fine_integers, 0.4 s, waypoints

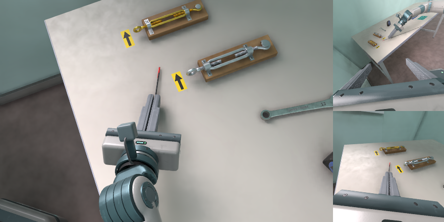R 584 -455 21, 81 17 -57, 20 -98 0, 1. L 590 6 183, 6 -82 -57, -100 -2 -9, 128. Camera 357 -589 719, 29 14 -95, 30 -95 -5
58403,-45537,2071,-26870,-2727,-14076,145,58988,622,18328,16451,-16934,9463,12800

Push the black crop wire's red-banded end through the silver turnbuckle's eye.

57200,-52067,4336,-25457,-5940,-13272,20,58899,562,18405,16435,-16948,9487,12800
